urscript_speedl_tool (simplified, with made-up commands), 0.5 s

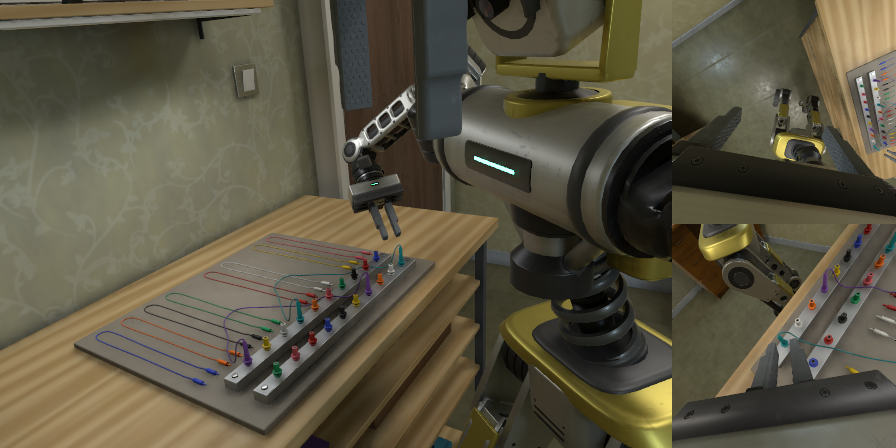R 75 416 1012, 23 68 -70, -97 10 -22, 17. L 27 44 308, 0 100 0, -29 0 96, 110. Base. Camera 1312, -3 36 93, 100 10 0

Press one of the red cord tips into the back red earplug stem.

right: speedl(in_tool([0.041, 0.130, -0.008, 0.21, -0.26, 1.70]), a=5)
right: rq_move(215)
left: speedl(in_tool([0.000, 0.000, 0.000, 0.00, 0.00, 0.00]), a=5)
left: rq_move(0)
set_base([0.000, 0.000, 0.000])
